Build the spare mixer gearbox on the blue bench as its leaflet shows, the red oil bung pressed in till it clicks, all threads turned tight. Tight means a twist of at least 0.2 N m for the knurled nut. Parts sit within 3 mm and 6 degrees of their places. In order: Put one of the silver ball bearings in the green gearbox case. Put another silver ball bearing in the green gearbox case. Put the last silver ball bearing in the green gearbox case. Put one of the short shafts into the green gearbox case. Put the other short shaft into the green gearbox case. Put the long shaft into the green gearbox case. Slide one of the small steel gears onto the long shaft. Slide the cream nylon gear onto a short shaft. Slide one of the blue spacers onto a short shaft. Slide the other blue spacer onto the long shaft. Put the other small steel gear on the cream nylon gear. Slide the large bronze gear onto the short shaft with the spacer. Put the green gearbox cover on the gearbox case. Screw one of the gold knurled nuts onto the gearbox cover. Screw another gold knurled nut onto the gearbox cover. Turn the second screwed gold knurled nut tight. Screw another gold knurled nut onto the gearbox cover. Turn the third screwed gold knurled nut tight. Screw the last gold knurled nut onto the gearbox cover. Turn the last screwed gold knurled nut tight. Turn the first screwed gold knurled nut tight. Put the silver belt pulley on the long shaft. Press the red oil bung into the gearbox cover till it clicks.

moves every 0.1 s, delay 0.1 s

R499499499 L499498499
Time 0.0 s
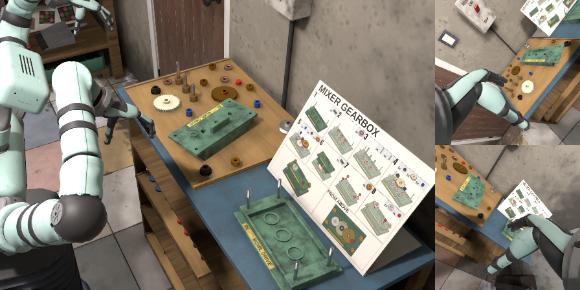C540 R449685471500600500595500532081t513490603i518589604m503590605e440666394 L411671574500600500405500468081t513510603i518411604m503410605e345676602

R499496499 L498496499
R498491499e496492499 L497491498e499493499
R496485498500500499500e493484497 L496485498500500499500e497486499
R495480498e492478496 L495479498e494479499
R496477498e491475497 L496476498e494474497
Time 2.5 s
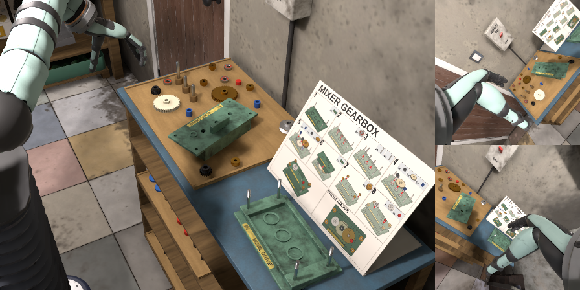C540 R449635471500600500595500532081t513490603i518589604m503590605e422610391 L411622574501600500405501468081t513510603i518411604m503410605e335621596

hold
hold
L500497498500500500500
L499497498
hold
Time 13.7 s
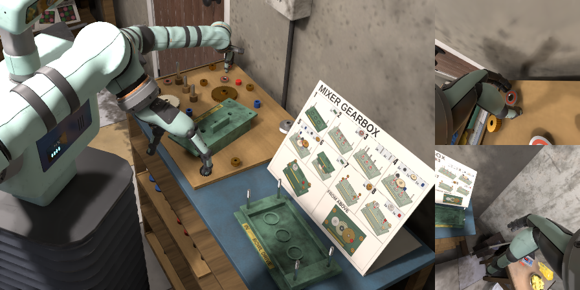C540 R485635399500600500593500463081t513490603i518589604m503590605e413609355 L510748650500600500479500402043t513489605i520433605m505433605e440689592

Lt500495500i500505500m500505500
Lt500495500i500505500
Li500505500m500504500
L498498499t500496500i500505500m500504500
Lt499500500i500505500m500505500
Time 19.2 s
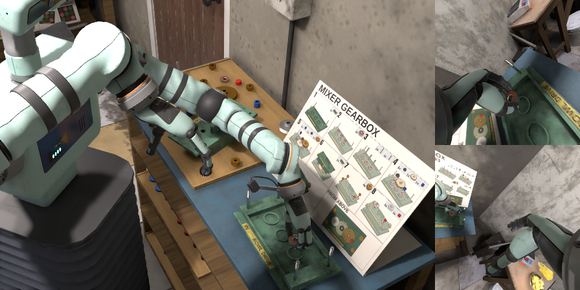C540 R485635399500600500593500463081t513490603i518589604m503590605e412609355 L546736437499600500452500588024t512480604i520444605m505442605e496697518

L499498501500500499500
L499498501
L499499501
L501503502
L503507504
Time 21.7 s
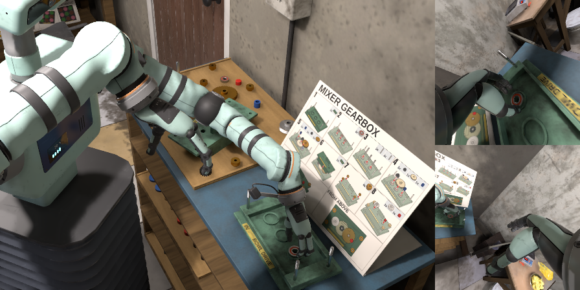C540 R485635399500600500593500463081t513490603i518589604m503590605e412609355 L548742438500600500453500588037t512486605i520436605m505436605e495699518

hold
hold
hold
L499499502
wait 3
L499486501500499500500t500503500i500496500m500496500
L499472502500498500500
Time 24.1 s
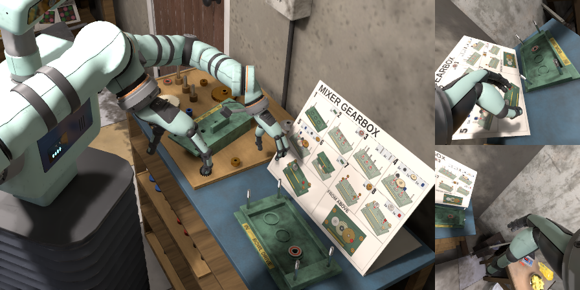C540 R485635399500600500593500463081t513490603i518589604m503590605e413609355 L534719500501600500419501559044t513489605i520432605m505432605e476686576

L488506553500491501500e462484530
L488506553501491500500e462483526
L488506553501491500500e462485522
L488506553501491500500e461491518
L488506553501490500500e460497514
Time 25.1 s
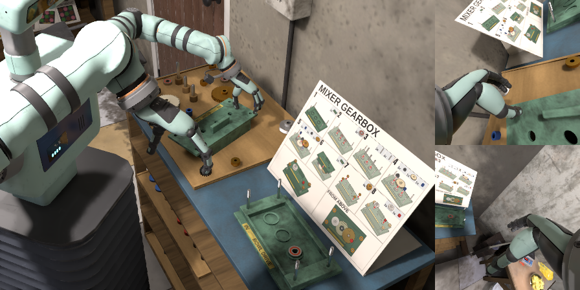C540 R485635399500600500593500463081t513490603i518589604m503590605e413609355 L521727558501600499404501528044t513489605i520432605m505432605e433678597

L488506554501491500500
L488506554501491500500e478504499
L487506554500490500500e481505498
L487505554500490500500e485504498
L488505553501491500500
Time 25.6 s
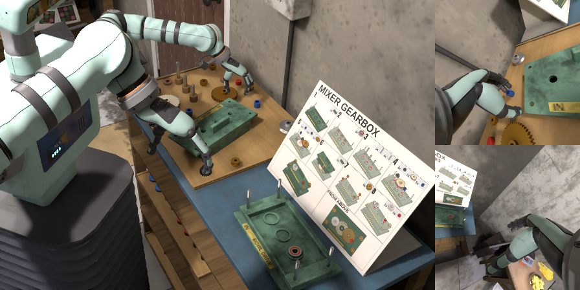C540 R486635399500600500593500463081t513490603i518589604m503590605e413609355 L515731587500600499401501511044t513489605i520432605m505432605e419679596

L487506554501491500500
L487505553501490500500
L488505551501490500500
L489506548501491500500
L491506540501493500500
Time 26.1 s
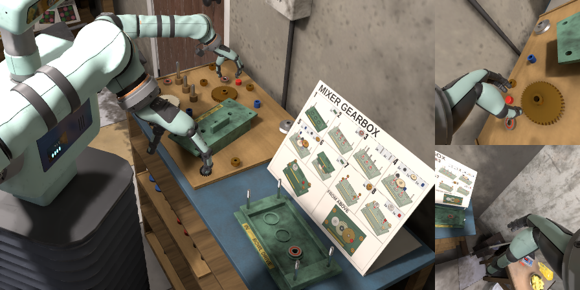C540 R485635399500600500593500463081t513490603i518589604m503590605e413609355 L509734616500600499400500494044t513489605i520432605m505432605e416681596

L493505529501495500500
L495502515
hold
L499498500
hold
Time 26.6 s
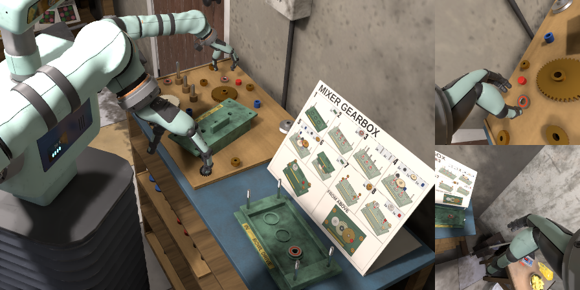C540 R486635399500600500593500463081t513490603i518589604m503590605e413609355 L506737630500600499401500486044t513489605i520432605m505432605e418683595

L499500499
L499508499
L500517498
L500519499
L499516499
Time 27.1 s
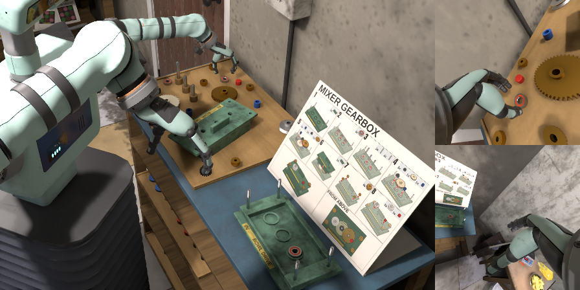C540 R485635399500600500593500463081t513490603i518589604m503590605e413609355 L506741629500600500401500486044t513489605i520432605m505432605e419685594

L499510499
L498506500
hold
L499499499
hold
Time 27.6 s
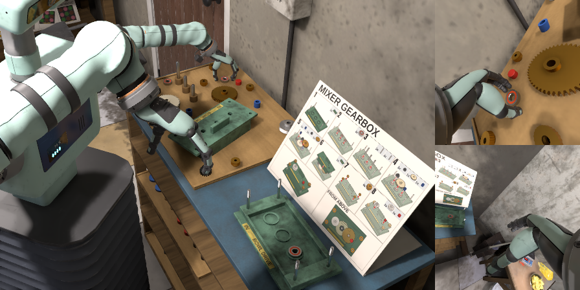C540 R485635399500600500593500463081t513490603i518589604m503590605e413609355 L506748629500600500401500486044t513489605i520432605m505432605e421689593

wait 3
L499497499
hold
hold
L499498499
hold
hold
Lt500494500i500505500m500505500
hold
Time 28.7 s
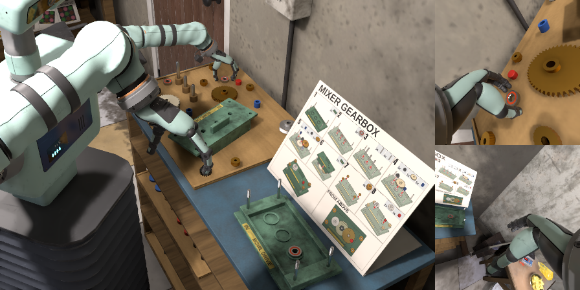C540 R485635399500600500593500463081t513490603i518589604m503590605e413609355 L506747629500600500401500486044t513489605i520432605m505432605e420689593

L499499499i500505500m500505500
Lt500495500i500505500m500505500
Lt500496500i500505500m501505500
Lt500496500i500505500m501505500
Lt500496500i500505500m500501500
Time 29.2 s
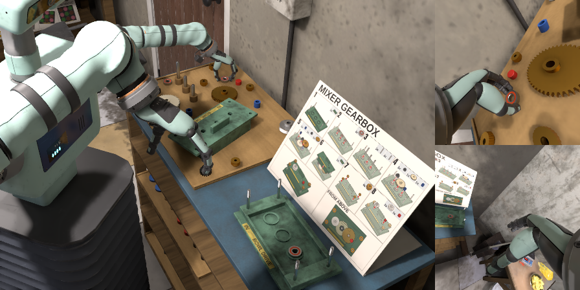C540 R485635399500600500593500463081t513490603i518589604m503590605e413609355 L506748629500600500401500486029t513482605i520440605m505440605e420689593

Lt500499500i500501500m500501500
Lt500491498i500503499m500504498
Lt501484496i499506498m500508497
Lt501485496
Lt501485496i499507498m499508498
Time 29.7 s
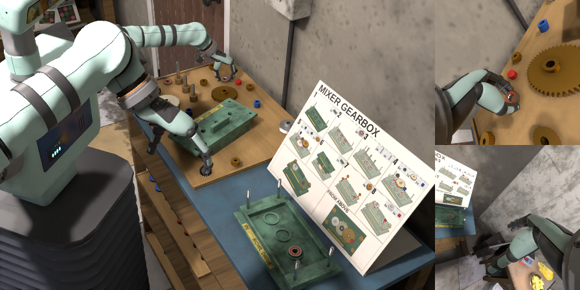C540 R485635399500600500593500463081t513490603i518589604m503590605e413609355 L506748629500600500401500486025t513480605i520442605m506441605e421689593

Li499508498
hold
Lt501485496m500508497
hold
hold
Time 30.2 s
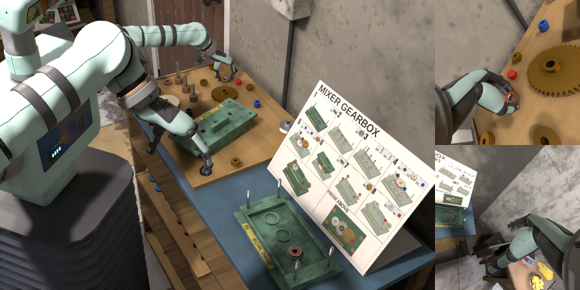C540 R485635399500600500593500463081t513490603i518589604m503590605e413609355 L506748629500600500401500486025t513479604i520443605m505442605e420689593

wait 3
Lt501484495i499508498m500508497
Lt501483495m500509497
L499493499
L499485498i499509498
L500478494501501500500t501482495
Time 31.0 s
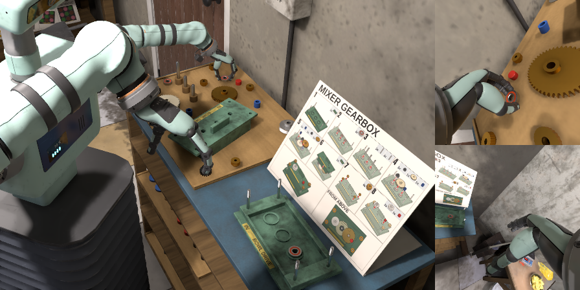C540 R486635399500600500593500463081t513490603i518589604m503590605e413609355 L506746629500600500401500486024t513479604i520443605m505442605e420689593

L501475487500503500500i498509498
L503476476500504500500t502481494i498510497m500510496
L505478464500505500500t502480494m500510497
L507481456500506500500
L508484451499507500500
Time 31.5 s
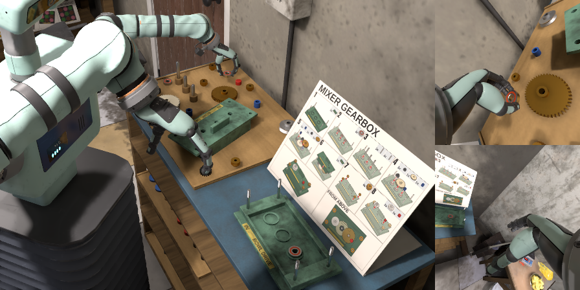C540 R485635399500600500593500463081t513490603i518589604m503590605e413609355 L509734616500600501400500493024t513479604i520443605m505442605e416681596

L509487448499507500500
L509490447499507500500e506498501
L509490447499507500500
L509490447499507500500
L509492448499507500500
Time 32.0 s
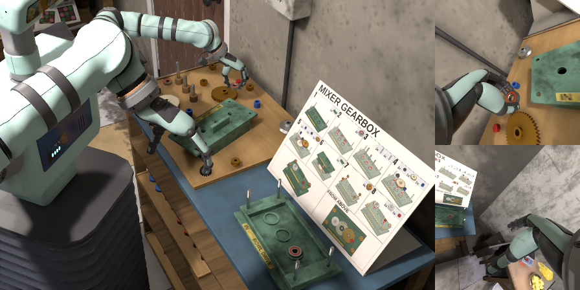C540 R486635399500600500593500463081t513490603i518589604m503590605e413609355 L514729588500600501400500506024t513479604i520443605m505442605e418677597

L509491447499507500500
L509490447500507500500
L509490447500507500500
L509491448499507500500e530499498
L509491448499507500500
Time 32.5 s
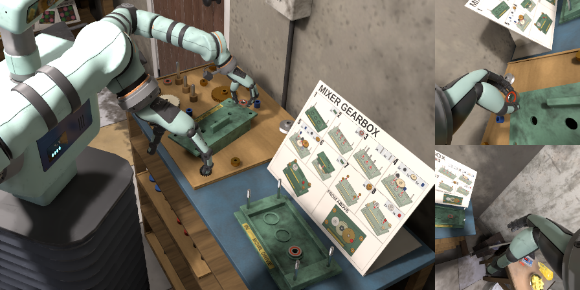C540 R486635399500600500593500463081t513490603i518589604m503590605e413609355 L520725559500600501402500519024t513479604i520443605m505442605e431675598

L509490448499507500500
L509490448499507499500
L509490447499507499500
L509490447500507500500e543505483
L509490447499507500500
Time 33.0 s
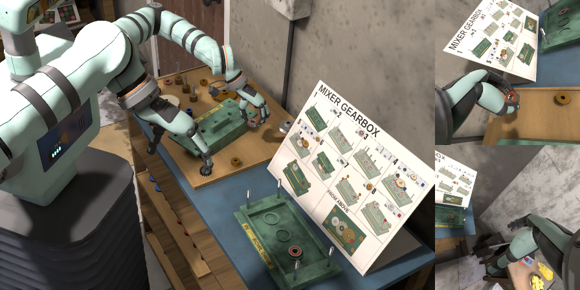C540 R486635399500600500593500463081t513490603i518589604m503590605e413609355 L526721530500600501405500531024t513479604i520443605m505442605e452672593

L509490447499507500500
L509491448499507500500
L509491447499507500500
L509490446499507500500
L509490447499507499500
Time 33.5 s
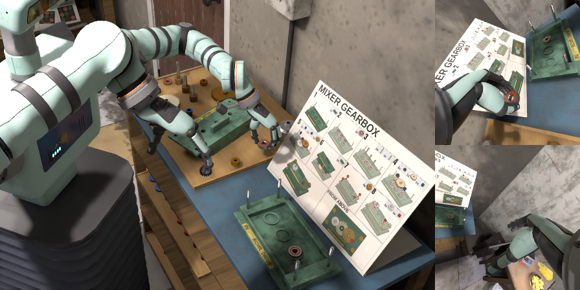C540 R486635399500600500593500463081t513490603i518589604m503590605e413609355 L532717501500600501410499543024t513479604i520443605m505442605e475681579

L509491447499507499500e531517456
L509492447500508500500e528515454
L509495447500508500500
L508500447499507499500
L508509450499506499500
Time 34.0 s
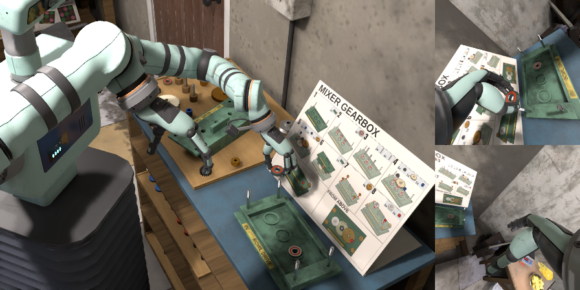C540 R486635399500600500593500463081t513490603i518589604m503590605e413609355 L538714472500600501416499555024t513479604i520443605m505442605e492688555

L507519454499507500500
L506530463499507500500
L504540475499507499500
L501540487499506499500
L500532495
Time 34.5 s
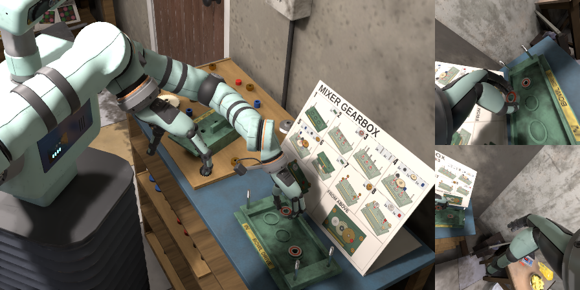C540 R485635398500600500593500463081t513490603i518589604m503590605e413609355 L542730452500600501424499565024t513479604i520443605m505442605e495696535

L499520499500502499500
L499509501
hold
hold
hold
hold
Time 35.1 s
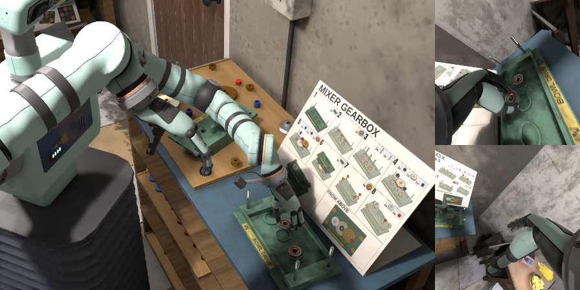C540 R485635399500600500593500463081t513490603i518589604m503590605e412609355 L542738451500600501426500567024t513479604i520443605m505442605e493700534

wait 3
L497506500
L496514500
L497514500
L498510500
L498506501
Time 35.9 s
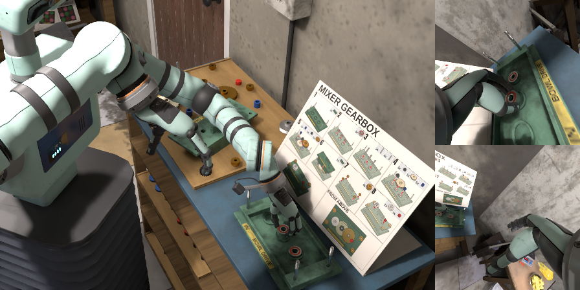C540 R485635399500600500593500463081t513490603i518589604m503590605e413609355 L541743451500600501426500567024t513479604i520443605m505442605e491702533

L499503501
L499502500
L499501500
L499500500
hold
hold
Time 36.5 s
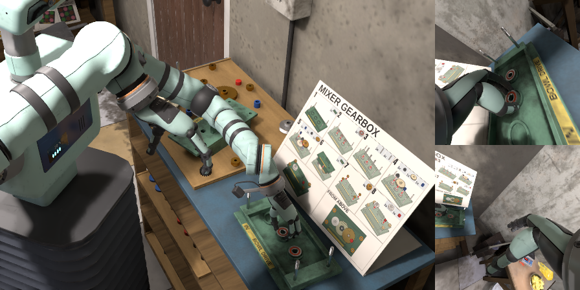C540 R485635399500600500593500463081t513490603i518589604m503590605e413609355 L541745451501600501426500567024t513479604i520443605m505442605e491703533

Lt501489498i499505499m500505499
L499498501t500499500i500500501m500501500
Lt500501500i500499500m500499500
L499498500t500501500i500498500m500498500
L499492500t500501500m500498500
L499486501t500502500i500497500m500497500
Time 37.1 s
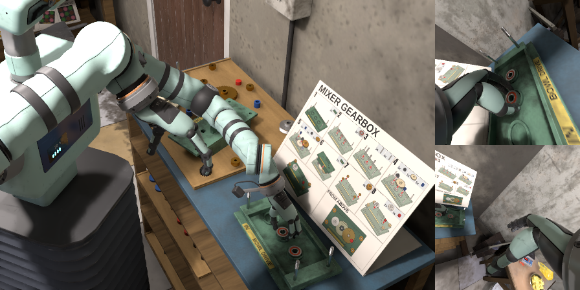C540 R485635399500600500593500463081t513490603i518589604m503590605e413609355 L541745451500600501426500567029t513482605i520441605m505440606e491703533

L500489501t500505500i500495500m500496500
Lt500504500
L499498500t500502500
hold
L499497500t500501500i500498500m500498500
L499487501t500503500i500496500m500496500
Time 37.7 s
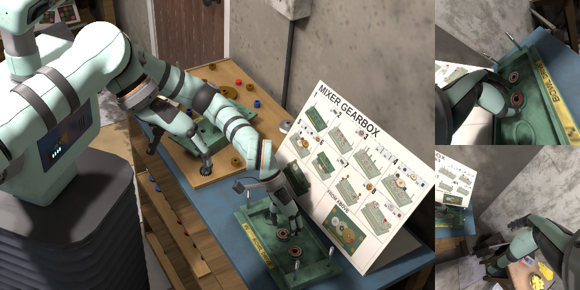C540 R485635399500600500593500463081t513490603i518589604m503590605e412609355 L541742451500600501426500567037t513486605i520436605m505436606e491702533

L497475504500501500500
L493469513500503500500i500498500
L488468523500505500500
L482474535500506501500
L479481543500507501500
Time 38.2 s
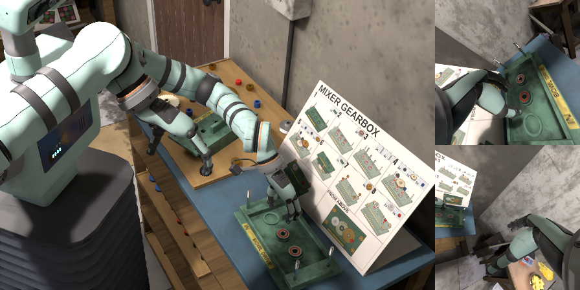C540 R485635398500600500593500463081t513490603i518589604m503590605e412609355 L539730457501600500429500570044t512488605i520433605m505432606e493697541

L477488547500507501500
L476493549500506501500
L475496549500506501500
L476498548501507501500
L476499548501507501500
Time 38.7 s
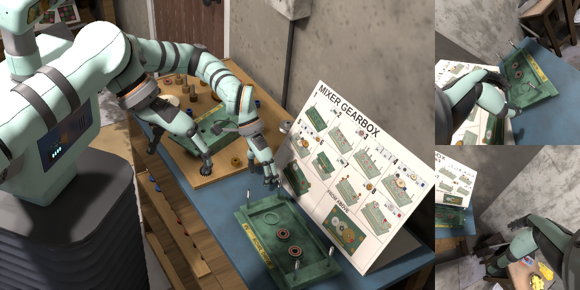C540 R485635399500600500593500463081t513490603i518589604m503590605e413609355 L526724482501600500438501578044t512489605i520433605m505432606e482689567

L475500549500507501500e463474541
L475499549500507501500
L475499549501506500500
L476499548501506500500e460462527
L476499547500507501500e457471522
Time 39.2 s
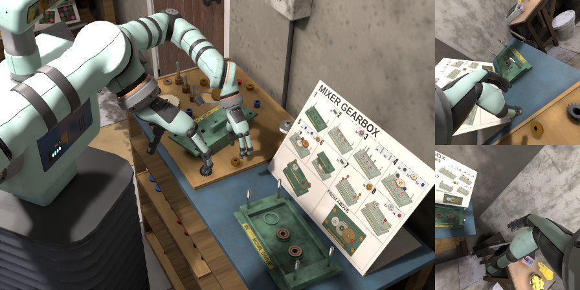C540 R485635399500600500593500463081t513490603i518589604m503590605e413609355 L513724509501600500448501585044t512489605i520433605m505432606e461672590

L476500547500507501500e453487518
L476500548501506500500e449502514
L476499549501506500500e449509509
L476498549501506501500e452509505
L475499549501507501500
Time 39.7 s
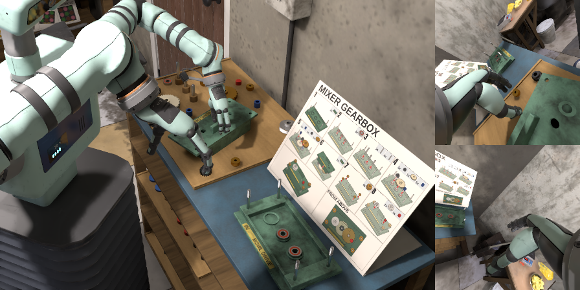C540 R485635399500600500593500463081t513490603i518589604m503590605e413609355 L500724534501600499459501591044t512489605i520433605m505432606e434668598

L475500549501507500500
L476499548501506500500e464508496
L476499549501506501500e468517493
L476499549501506501500e473517492
L476499548501506501500e478515492
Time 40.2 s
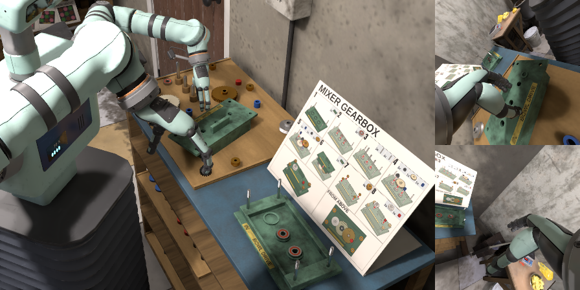C540 R485635399500600500593500463081t513490603i518589604m503590605e413609355 L487724561501600499471501596044t512489605i520433605m505432606e411674597

L475499549501507501500e482507494
L475499549501507501500e489504496
L476499548501506501500e493500498
L476499548501506500500
L475499548502507500500
